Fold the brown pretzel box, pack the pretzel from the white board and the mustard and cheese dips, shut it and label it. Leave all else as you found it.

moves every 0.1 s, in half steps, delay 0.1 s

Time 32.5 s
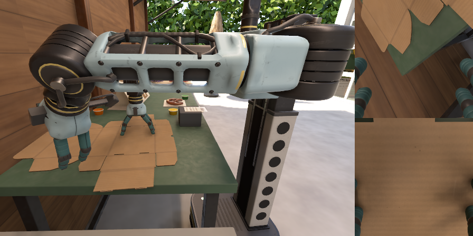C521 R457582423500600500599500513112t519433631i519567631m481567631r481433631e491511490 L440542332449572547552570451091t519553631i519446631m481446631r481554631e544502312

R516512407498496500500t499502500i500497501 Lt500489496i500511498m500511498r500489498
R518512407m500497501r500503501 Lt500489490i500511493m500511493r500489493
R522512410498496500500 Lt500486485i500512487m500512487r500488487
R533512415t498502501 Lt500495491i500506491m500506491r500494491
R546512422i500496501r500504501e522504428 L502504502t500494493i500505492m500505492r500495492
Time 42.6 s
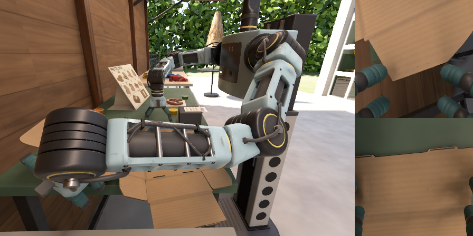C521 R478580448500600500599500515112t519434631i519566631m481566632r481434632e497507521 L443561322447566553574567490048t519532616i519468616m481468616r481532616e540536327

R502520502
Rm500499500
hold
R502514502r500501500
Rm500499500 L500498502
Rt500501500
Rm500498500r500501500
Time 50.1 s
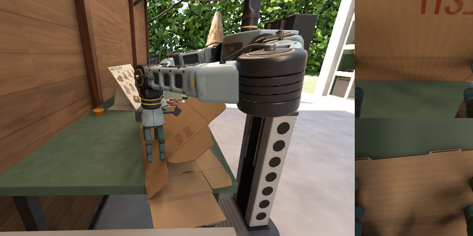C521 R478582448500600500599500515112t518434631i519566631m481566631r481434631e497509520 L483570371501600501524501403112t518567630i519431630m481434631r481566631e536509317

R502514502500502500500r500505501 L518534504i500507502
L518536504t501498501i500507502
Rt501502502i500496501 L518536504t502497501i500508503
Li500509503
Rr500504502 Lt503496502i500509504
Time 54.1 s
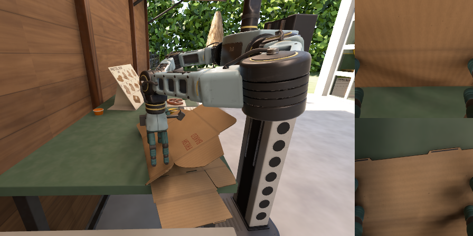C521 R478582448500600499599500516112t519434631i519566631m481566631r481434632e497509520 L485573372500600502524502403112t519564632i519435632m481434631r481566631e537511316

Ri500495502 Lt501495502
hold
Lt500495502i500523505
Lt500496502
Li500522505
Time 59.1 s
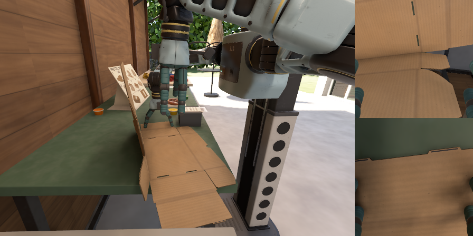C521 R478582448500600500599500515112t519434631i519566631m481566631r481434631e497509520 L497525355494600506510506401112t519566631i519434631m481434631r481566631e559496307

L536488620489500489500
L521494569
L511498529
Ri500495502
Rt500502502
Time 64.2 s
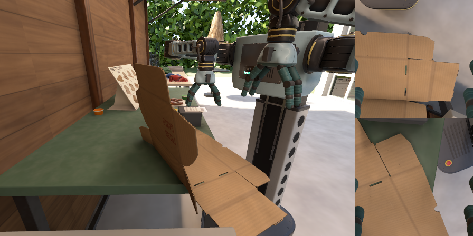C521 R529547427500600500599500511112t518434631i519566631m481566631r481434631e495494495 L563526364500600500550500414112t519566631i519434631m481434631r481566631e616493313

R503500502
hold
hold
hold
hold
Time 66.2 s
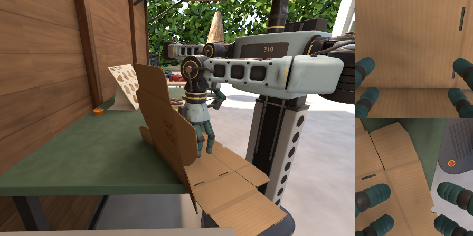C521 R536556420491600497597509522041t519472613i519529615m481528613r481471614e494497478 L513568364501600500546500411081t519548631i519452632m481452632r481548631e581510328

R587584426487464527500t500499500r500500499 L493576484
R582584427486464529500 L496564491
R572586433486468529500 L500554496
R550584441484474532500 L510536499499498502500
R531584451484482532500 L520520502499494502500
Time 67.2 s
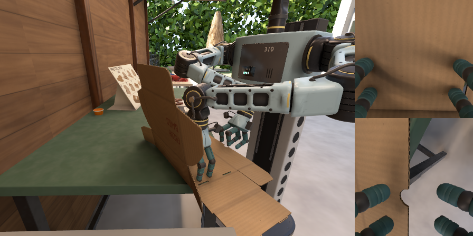C521 R552586398458587476575549545041t519471613i519528613m481528612r481472613e511510440 L516581361500600500550500413082t518548631i519450631m481450631r481548631e584515327

Lt501500500i500502500m500503500
hold
R502500501499500502500 Li500503501m500504500
Lt501500500i500503501
Lm500505500
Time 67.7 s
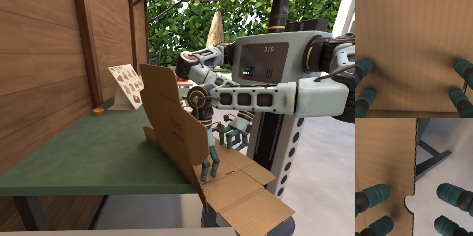C521 R552588397456586473573551544041t519471613i519528613m481528612r481472613e512511439 L518581361500600499551500414083t518549631i519450630m481449631r481549631e585515326

R500498500500500500500 Li500504501r500501500
R498498496 Lm500504501
R483498481500504500500 Lt501500501i500505501
R467498465500506500500
R459488455501508498500 Li500505501
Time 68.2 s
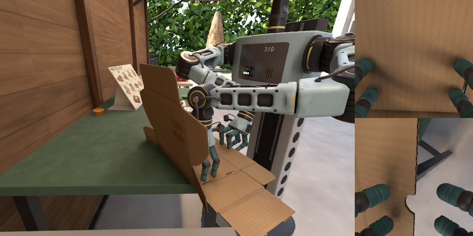C521 R551588396456586474574552544041t519471613i519528613m481528612r481472613e512510439 L518581361500600500551500414083t519549631i519450631m481452631r481549631e585515326

R459476455503508495500 Lt501499501i500505501
R461458475506506490500 L509518501i500506501m500502501
R465446496507502483500 Lr500499500
R460440516508500482500
R450442526508500482500 Li500506501
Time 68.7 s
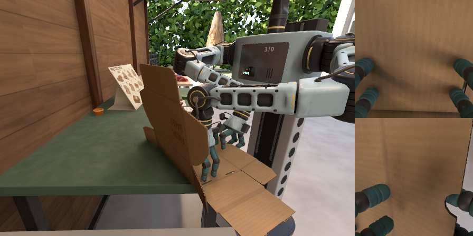C521 R544583390459588478578547542041t519471613i519528613m481529613r481472613e508507442 L518581361500600500551500414082t518549631i519450631m481452631r481549631e585515326

R440450532511500481500i500500499 Lt501500500
R432456532511500481500i500499499
R427460529511500481500e461464586 Lm500502501e504510500
R425464521509500480500i500498498m500498498e469468581 Le503502499
R422470503509500480500
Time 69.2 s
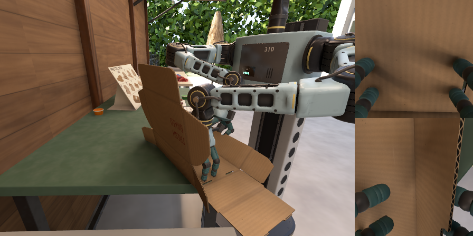C521 R534573396470594484583534545042t519471613i519530614m481530614r481472613e499500457 L518581361500600500552500414081t519548631i519451631m481452631r481549631e585515326

R421480484512500479500m500497498
R421494473510500483500
R424508472508500486500 Lm500501500
R432518477505500491500m500498498
R446524482i500499499
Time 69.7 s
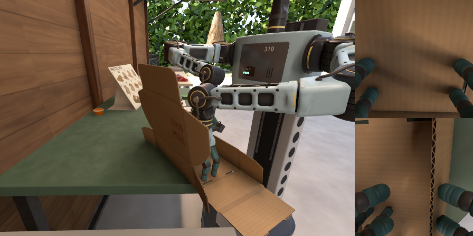C521 R519570394483598490586520547041t519471613i519528613m481529613r481472613e497497466 L518581361500600500552500414081t519548631i519451631m481452631r481549631e585515326

R459528487m500498498
R468528491
R476526493i500501501 Lt501500501
R478524494
Lm500500501
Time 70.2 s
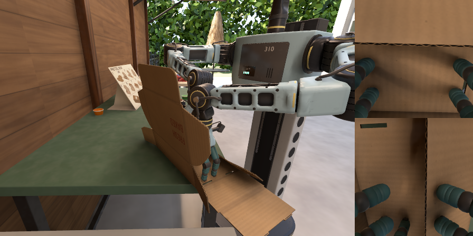C521 R512574391485599492586517548040t519471613i519528612m481528612r481472613e497500466 L518581362500600500552500414081t519548631i519452631m481452631r481549631e585515326

Rm500500501
R488516497m500501501
Rm500501502
Rm500502502
Lt501500500i500504501
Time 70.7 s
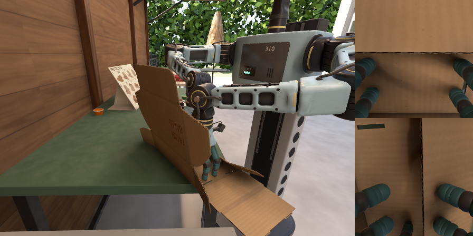C521 R511575391486599491586517548041t519471613i519528612m481527611r481472613e497501466 L518581362500600500552500414080t518549631i519452631m481452632r481549631e585515326

R486514501501502503500m500502503 L501520503m500499500
R464514509501500503500m500503503 L483520513501496498500i500503501
R441514526501498503500m500503503 L461518528501494498500
R427514545m500503503 L447518548498494499500i500502500
R425516565501498503500 L441518565m500497499
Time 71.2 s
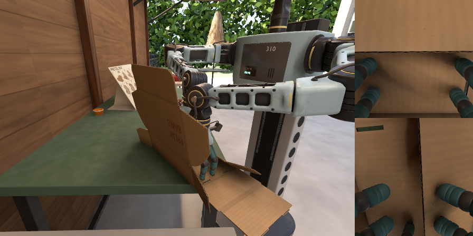C521 R507575392487599491586516549041t519471613i519529613m481527612r481472613e496501468 L516581363500600501554501416081t519550631i519454632m481453632r481549631e583515328

R431514575502498504500m500503504e491490571 L443518578498498499500i500500501
R436514578502498504500m500504504 L448518581t500496500i500498500m500495499
R445512570502498504500 L457518574t499495501i500495501m500496500
R455512557 L465518563i500489501m500499501r500498501
R470510540 L478518545t499495501i500486501
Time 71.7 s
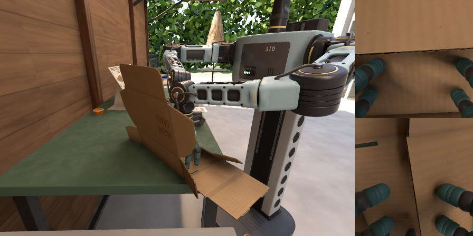C521 R494576406487599490585517550041t519471613i519529613m481529613r481472613e494499484 L504581377500600501556501417071t519551631i519463631m481450631r481550631e570517341

Li500483500m500501500r500497501
Li500480500m500501500r500496501
R494510506 Lt500495500i500479499
Rm500501502 Li500478499
R495510504501500503500 Li500477498r500495501
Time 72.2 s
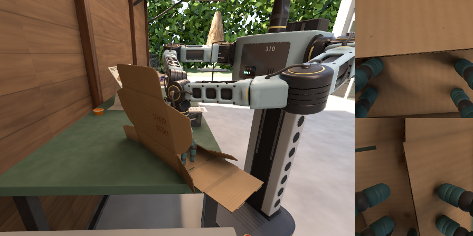C521 R493576409486599491585517550041t519471613i519529613m481529613r481472613e494499487 L503581380500600501555501417074t519549631i519459631m481451631r481550631e569517343

R497510505m500501501 L498518508i500481498
R499512513501506503500 L496518514500504500500i500494499r500494501
R503514523501512503500 L495518520501510498500i500502501m500501501r500496501
R506514529501516503500m500501501 L494518526501516498500t500493501i500512503m500506501r500492501
R509512533502520501500m500501501 L494518531501520498500t500490501i500518503m500510501r500486501
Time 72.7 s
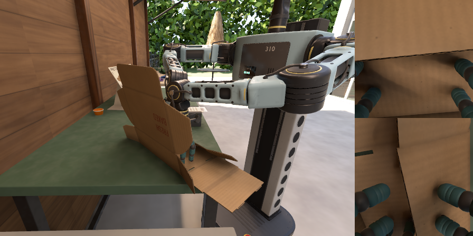C521 R493577411485598491587517546041t519471613i519529613m481529613r481472613e494499489 L502581381499600500552500415091t519549631i519443631m481457631r481551631e568517344

R510508534502520501500 L495518532499522497500t500491501m500506501
R511506532502518501500 L496518530499522497500t500493501i500510501m500501501r500490501
R510504522502514501500m500500501 L500520523t500498500i500505500m500495500r500494500
Li500501500m500491500r500497500
R501504505 Lt500501500i500499500m500490500r500499500
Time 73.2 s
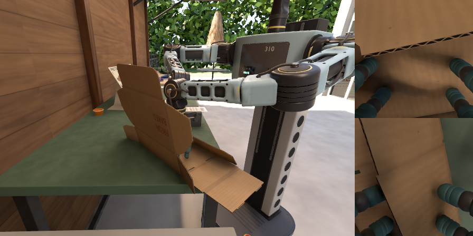C521 R495577416484599493591517537041t519471613i519529613m481530614r481472613e495500492 L500581385499600500543500410074t519546631i519456632m481464631r481546631e566517347

Rm500499500 L504520509t500501500i500497500m500491500r500499500
Li500496500m500492500r500499500
Lr500499500
R497502501500496500500 Li500495500m500494500
R488492488500482500500
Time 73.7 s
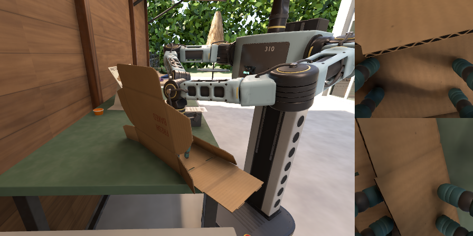C521 R495577416484599493592517536041t519471613i519529613m481529614r481472613e495500492 L500581386499600500542501409075t519547631i519457631m481458631r481548631e566517347

R477482475499464502500m500498499 Li500497500
R470474464499454502500 Lt500498500m500497500
R469474461499452502500 Lr500497500
R474486469501464503500m500497498 Lm500496500
R480498479m500497498 L503516502t500497501
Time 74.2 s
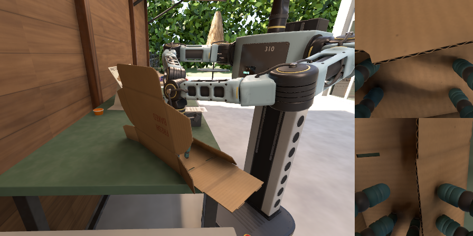C521 R490573411486599489579517559041t519471613i519529613m481530614r481472613e495498490 L500581386499600500542500409075t519547630i519457631m481457631r481548631e566517347

R486510487m500497498 L499498495i500496501m500495501r500496501
R492516493500498500500e497502489 L495478485r500496501
R496516495e498502492 L497448477t500497501i500496501m500495501
R499516497e500502493 L504420473500500500500t500499500i500498500m500499500r500500499e507458472
R503512499 L518412469501498503500t500501500m500501500r500501500e513456461
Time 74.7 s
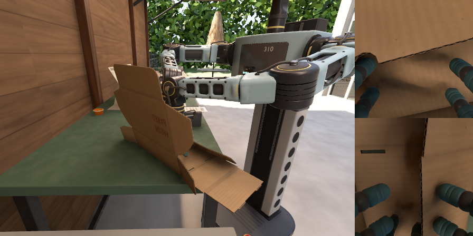C521 R488575409487599489576517562041t519471613i519529613m481526611r481472613e494498488 L499577384500600500542500409076t519544632i519453632m481452632r481544631e566515347

Rm500501502 L531418463501494503500
L549438443501490503500i500502499m500502499
Rm500502502 L566456423503486502500i500502500
Rm500502503 L576468405503484502500m500501500
L582476395503484502500i500501500
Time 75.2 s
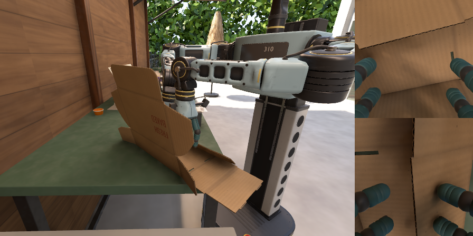C521 R488576409487599489576517562041t519471613i519529613m481527611r481472613e494498488 L509563372497600501548502412076t519545631i519454631m481454631r481546631e576508332

Rm500502503 L581478392503484502500e600490424
Rm500502502 L581480390502484501500e605486431
Rm500502502 L584478384501482503500e612484438
L581480376502480504500e616486447
L562492370502480504500
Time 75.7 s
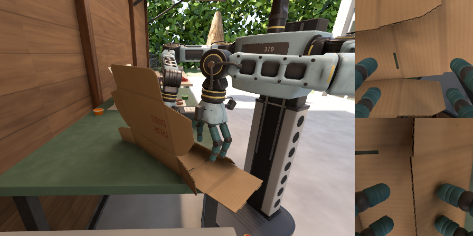C521 R488576409487599489576517562041t519471613i519529613m481529613r481472613e494498488 L523559352494600502556505417075t519545631i519454631m481454631r481546631e593507320

L531506368503478502500
L484514377502484501500
L446516390
L417518403499494502500
Rm500499499 L407520421501498503500
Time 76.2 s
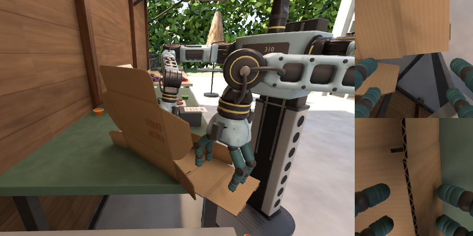C521 R488576408487599489576517562041t519471613i519529613m481530614r481472613e494499488 L521561326493600504565508424075t519545631i519454631m481454631r481546631e602507316

L414534452503500506500
L427550485507502511500
L443566515510502515500
L454570531512504516500e472530521
L471554530e482522515
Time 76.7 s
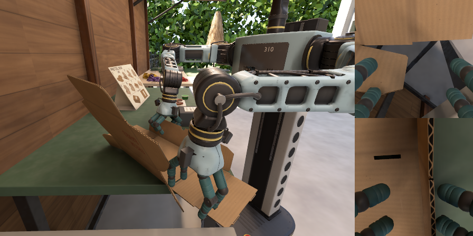C521 R488576409486598489576517562041t519471613i519529613m481529613r481472613e494499488 L508569321488599509564515425075t519545631i519454631m481454631r481546631e592510321

L484530519
hold
hold
hold
hold
hold
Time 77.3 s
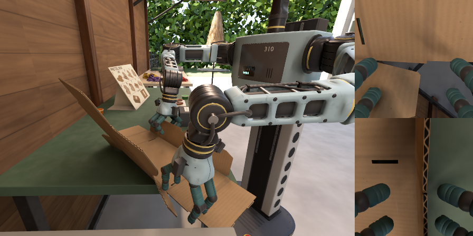C521 R489576409487598489576517562041t519471613i519529613m481529613r481472613e494499488 L505575324484598512562519424075t519545631i519454631m481454631r481546631e590513323

hold
hold
R503500499 Lm500500499
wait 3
R526504478500498500500t499503497i500497497m500497497r500503497 L519484516
R552508454500496500500 L538468527500498500500m500500501
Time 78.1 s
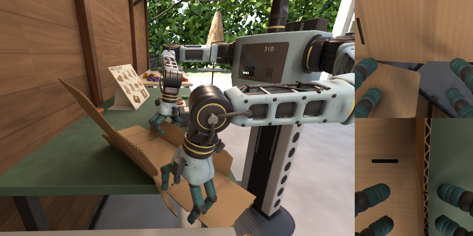C521 R489576408487598489576517562041t519471613i519529613m481529613r481472613e494499487 L505575324484598512562519424075t519545631i519454631m481455631r481546631e590513323

R572512436500494500500 L562446525496496495500
R578512430500494500500t500503498i500497498m500497498r500503498 L582430511492494490500
R558510448t500504499i500496499m500497499r500504499 L594418497489492487500
R535506472497496501500t500504499i500496499m500496499 L594416490487490486500
R515502490t500505500i500495500r500505500 L570436492491492488500
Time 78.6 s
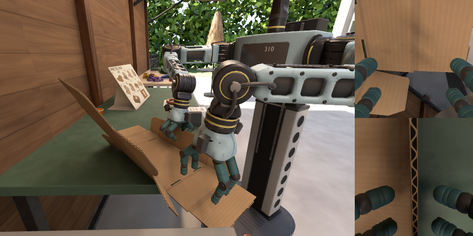C521 R501579397487599489574517565031t519477609i519524609m481524610r481476609e495501476 L518563326488599507566513426075t519546631i519454631m481454631r481546631e600509317

Rt500505500i500495500m500494499r500505500 L541462496
Rt500505500i500495500r500505500
R500500500500500500500t500505500i500495500m500495500r500505500
Rt500505500i500495500m500495500r500505500
Rt500505500i500495500m500495500r500505500
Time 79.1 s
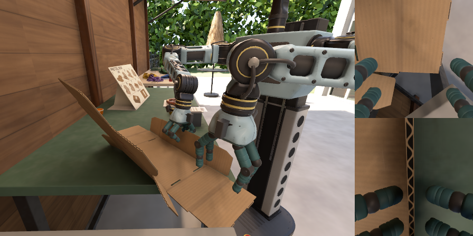C521 R502579396487598488574518565017t518484609i519517609m481518609r481483609e495501474 L525557325492600503568508427075t519546631i519454631m481454631r481546631e606505315

Rt500505500i500495500m500495500r500505500
Rt500505500i500495500m500495500r500505500
Rt500505500i500495500m500495500r500505500
Rt500505500i500495500m500495500r500505500
Rt500505500i500495500m500495500r500505500
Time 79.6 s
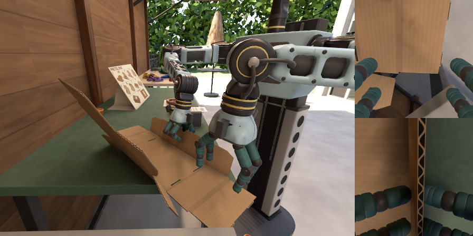C521 R502579396487598488574518565003t518491609i519510609m481511609r481490609e495501474 L525557325492600503568508427075t519546631i519454631m481454631r481546631e606505315

Rt500501500i500497500m500495500r500505500
Rt500502498i500496497m500497498r500503498
Rt500507493i500489490m500490491r500510491
Rt500512489i500483483m500484484r500516484
Rt500512489i500482482m500483483r500517483
Ri500483484
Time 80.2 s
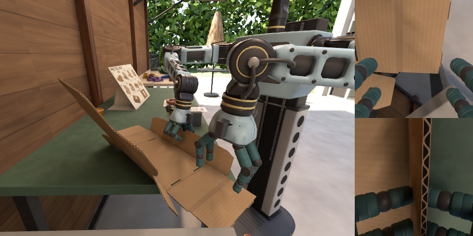C521 R502579396487598488574518565000t518494608i519507608m481507608r481494608e495501474 L525557325492600503568508427075t519546631i519454631m481454631r481546631e606505315

Rt500511491m500484485r500515485
R504498505r500515486 L499498509t500503500i500497500m500497500r500503500
R519498523500506500500 L489498542498504499500
R536498542500512500500e497492526 L477496584497510498500
R548500556500516500500e496494535 L467494615498514496500
R555500564500516500500e497496537 L463494631498516496500
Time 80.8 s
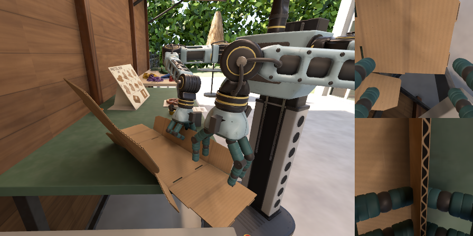C521 R505579399486598489576518562000t519495607i519507608m481507608r481494607e495501476 L523557332493600503566507425080t519548631i519452631m481452632r481548631e603506316

R557500566501518498500e498500536 L461494635498516496500
R556500563501518498500e500498532 L461494635499518497500e416494541
R549500554501516498500 L461496635499518497500
R539500544501512498500 L460500632499516497500
R525498529 L458520619498514496500
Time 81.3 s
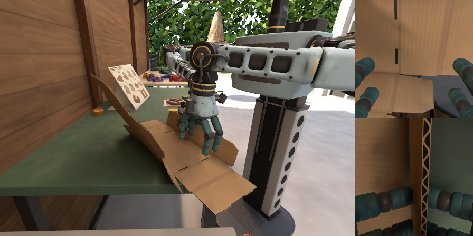C521 R516579412485598490583518553000t519495607i519507608m481507608r481494607e494500484 L514556361496600502557504418080t519548631i519452631m481452631r481548631e584505325

L454542603498510496500
L452568578498506496500
L454584559499504497500
L461588540499502497500
L470584527
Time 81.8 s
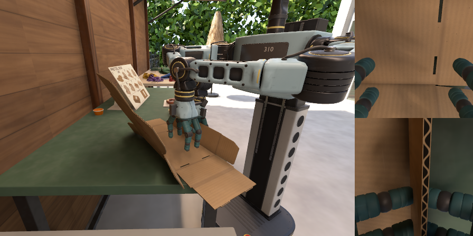C521 R517579414486599491584517552000t519495607i519507608m481507608r481494607e494500484 L505567376500600500553500415081t519548631i519452631m481452631r481548631e572509336

L483574513
L492562507499500502500
L497556501
Rt500510492 L498550499
L501536498
